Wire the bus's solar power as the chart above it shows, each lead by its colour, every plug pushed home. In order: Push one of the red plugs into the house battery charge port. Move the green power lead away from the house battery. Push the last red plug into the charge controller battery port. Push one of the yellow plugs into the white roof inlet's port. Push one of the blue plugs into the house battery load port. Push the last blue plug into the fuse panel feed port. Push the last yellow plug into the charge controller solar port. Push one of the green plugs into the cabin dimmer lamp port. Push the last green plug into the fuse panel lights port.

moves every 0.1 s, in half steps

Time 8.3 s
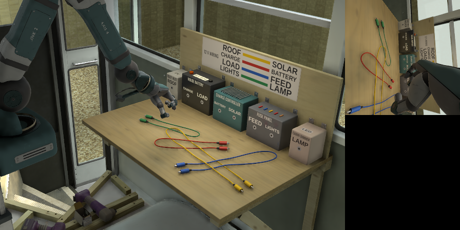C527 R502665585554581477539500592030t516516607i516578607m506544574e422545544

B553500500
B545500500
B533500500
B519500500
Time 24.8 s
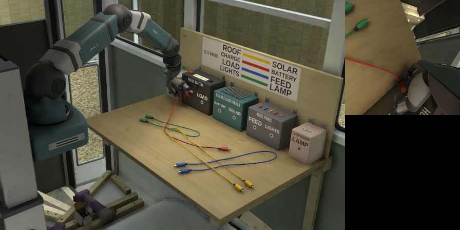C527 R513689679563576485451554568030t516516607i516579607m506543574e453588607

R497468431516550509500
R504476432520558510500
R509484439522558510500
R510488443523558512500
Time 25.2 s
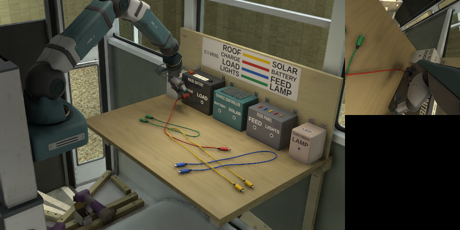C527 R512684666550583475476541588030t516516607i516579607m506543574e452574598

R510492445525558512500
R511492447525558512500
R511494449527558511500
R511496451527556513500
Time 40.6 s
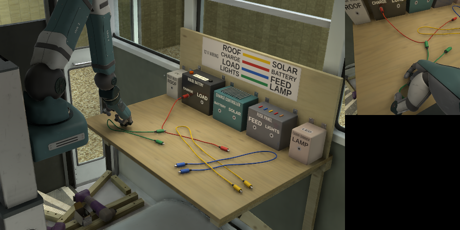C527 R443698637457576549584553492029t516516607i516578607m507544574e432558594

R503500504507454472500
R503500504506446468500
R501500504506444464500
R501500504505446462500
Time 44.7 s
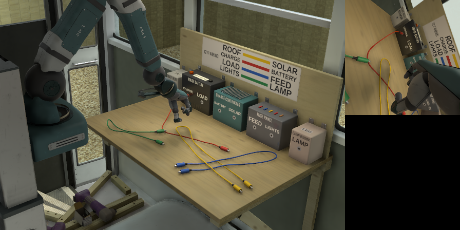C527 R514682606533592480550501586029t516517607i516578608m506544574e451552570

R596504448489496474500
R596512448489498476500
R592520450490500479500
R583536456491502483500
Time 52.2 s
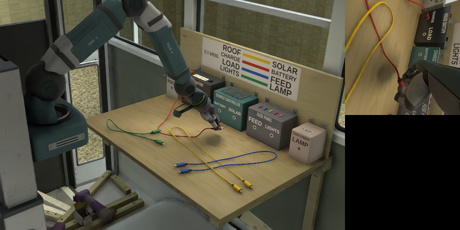C527 R543690605561572467517529594003t518533607i520558608m506545563e467568573

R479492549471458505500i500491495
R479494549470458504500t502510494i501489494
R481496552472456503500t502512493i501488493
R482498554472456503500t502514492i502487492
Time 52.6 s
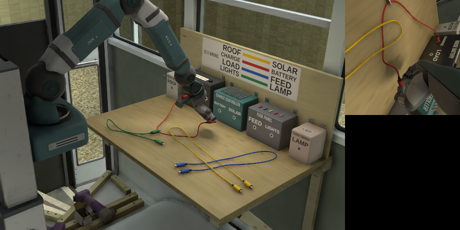C527 R539689616569567472486549586003t518533607i519557608m506545563e464568578

R484500554472456505500t502515491i502485491
R487502561474454505500t501517490i503484490
R494506568476456504500i502484490
R507512568482466503500
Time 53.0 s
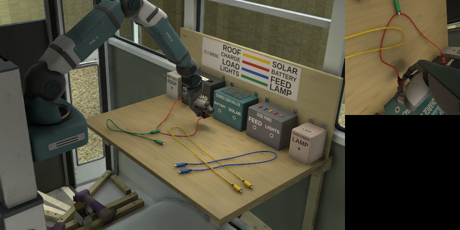C527 R537689630574565484458564565003t519533607i519557608m506545563e463572585

R518516564490478502500
R521516549
R520512531500496500500
R513506514t501515491i503486491
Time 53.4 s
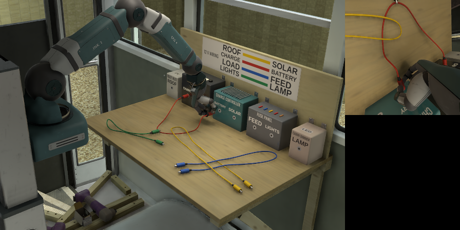C527 R541692640575565488451566557003t519533607i519557608m506545563e466581590

Rt501511494i502489494m500501499
Rt500508496i502492496
hold
hold
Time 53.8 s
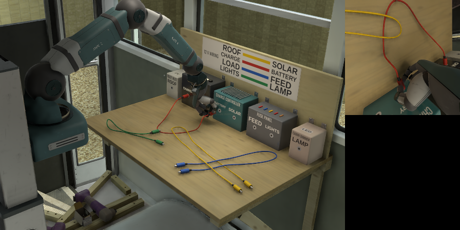C527 R542693641575565489451566557003t518533607i520557608m506546562e466581590

R500500500m500499500
R502500502498500502500
R505500505495498505500
R508500509491496508500
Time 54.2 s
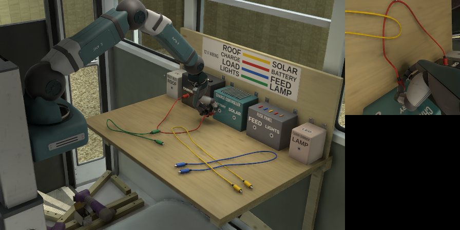C527 R542693641574566488450566555003t518533607i520557608m506545562e467583591

R510500510490494510500
R510500508490496510500
R510500508495498505500
R509502506
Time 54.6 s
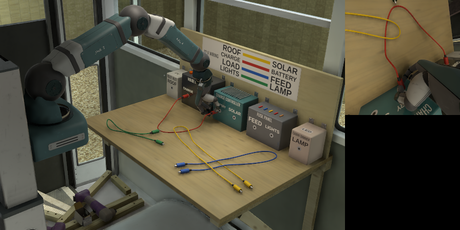C527 R544693643570570486444566549003t518533607i520557608m506545562e468588592

R507500505
R505502503
hold
R502504502
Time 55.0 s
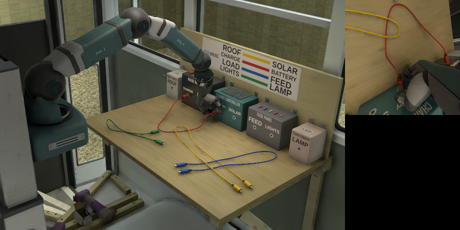C527 R545693644570570486444566549003t518533607i520557608m506545562e469590593

R502504502
R505502503t500509495m500500501
R505500505t500510494i501490494
R505498505t500512493i501489493
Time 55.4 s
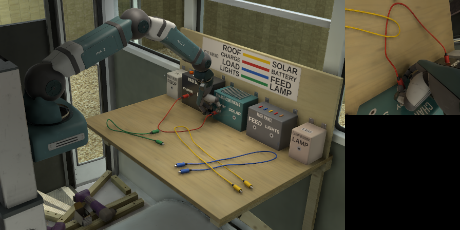C527 R546694644570570486444566550002t519533607i520557608m506545563e469590593

R505498505t500514492i502487492
R505498505t500515491i503486491
R505498503t500517490i504485490
hold
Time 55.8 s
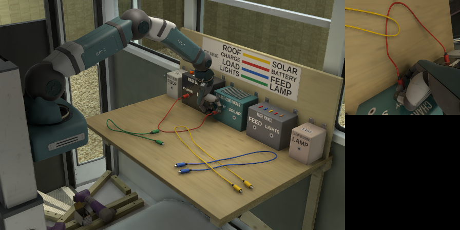C527 R546694645570570486444566549002t520533607i519557607m506545563e469591593

Rt499517490
Ri503485491
hold
hold
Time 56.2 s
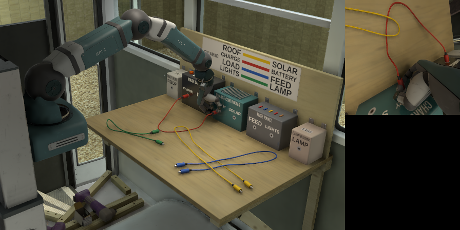C527 R546693645570570486444566549002t520533607i519557607m506545563e469591593

R507498505t499519488i503483489
R511498506
R514496510
R514496512i503482488
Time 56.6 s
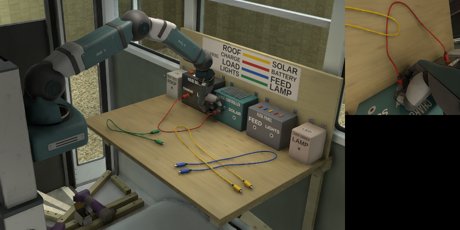C527 R547693645570570486444566549002t520534606i519557607m506545563e470592593

R516494511
R516494511
R514490510
R514488510
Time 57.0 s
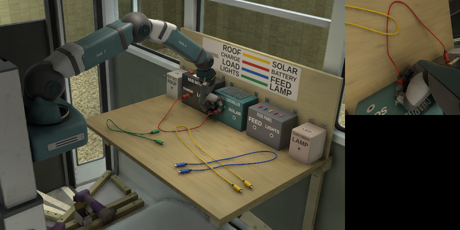C527 R548693646570570485444566549002t521534606i519557608m506545563e470594593

R512490512
R510494512
R512498512
R514500510
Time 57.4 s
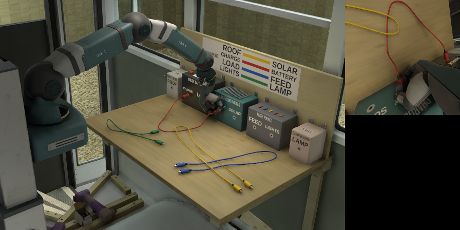C527 R548693646570570486444566549002t521534606i519557607m506545563e470594594

R515498505
R517494505
R513494506
R512494508
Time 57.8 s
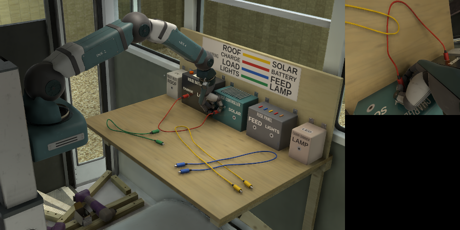C527 R548693646570570486444566549002t521534606i519557607m506545563e470593593

R507496505
R503498504
R500500500
R498500498
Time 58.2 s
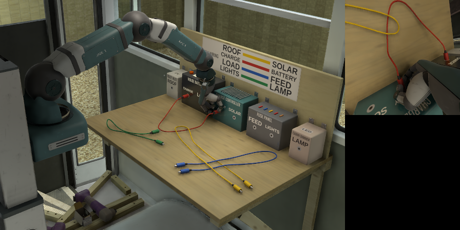C527 R548693646570570486444566549002t521534606i519557608m506545563e470592593

R498502498
Rt500515491i503485491m500500499
Rt499511494i502489494
Rt500514492i503487492
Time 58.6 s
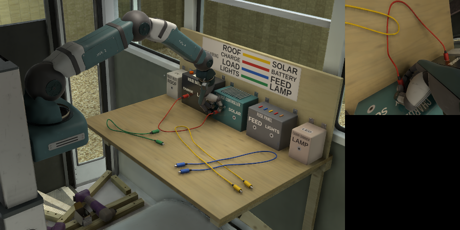C527 R548693646570570486444566550002t520534607i519557608m506545562e470592593

Rt500516491i503485491
Rt501518489i503484490
R500500500t501520487i504483488
hold
Rt501515492i503486492
Rt500505498i501495498
Rt500499500i500501500
Rt500497500i500503500
Rt500495500i499505500
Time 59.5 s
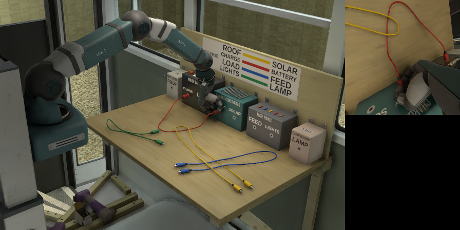C527 R547693646570570486444566549004t520532607i518558608m506545562e470592593

Rt498485500i498519499m500499505
Rt496481501i497520499m500499508
Rt496489501i498514500m500499509
Rt497493499m500500506
